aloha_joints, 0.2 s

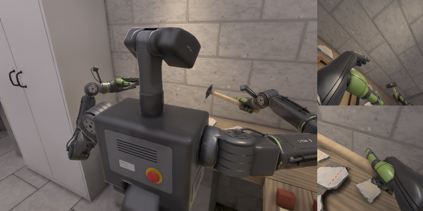R joints 80 57 -76 98 75 -45 50, 588 -191 161, 11 49 -87, 99 3 14, 0, tips 65 97 77, 22 34 65, 6 35 57, -11 33 52, -28 42 69. L joints 6 40 43 127 92 -68 73, 405 315 323, 35 -94 0, -93 -35 6, 96, tips 15 12 123, 21 -106 124, 4 -106 125, -13 -107 122, -28 -104 102. Torso joints 344. Base. Camera -377 -229 603, 81 42 -41, 45 -89 -2
[0.099, 0.697, 0.746, 2.208, 1.606, -1.184, 1.281, 1.00, 0.015, 0.012, 0.123, 0.021, -0.106, 0.124, 0.004, -0.106, 0.125, -0.013, -0.107, 0.122, -0.028, -0.104, 0.102, 1.402, 0.997, -1.319, 1.713, 1.310, -0.785, 0.880, 0.00, 0.065, 0.097, 0.077, 0.022, 0.034, 0.065, 0.006, 0.035, 0.057, -0.011, 0.033, 0.052, -0.028, 0.042, 0.069, 0.344, 0.000, 0.000, 0.000]

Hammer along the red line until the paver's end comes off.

[0.100, 0.697, 0.742, 2.207, 1.604, -1.183, 1.281, 1.00, 0.015, 0.012, 0.123, 0.021, -0.106, 0.124, 0.004, -0.106, 0.125, -0.013, -0.107, 0.122, -0.028, -0.104, 0.102, 1.378, 1.012, -1.330, 1.757, 1.243, -0.817, 0.889, 0.00, 0.065, 0.096, 0.079, 0.022, 0.035, 0.062, 0.006, 0.037, 0.056, -0.011, 0.034, 0.049, -0.028, 0.042, 0.067, 0.344, 0.000, 0.000, 0.000]
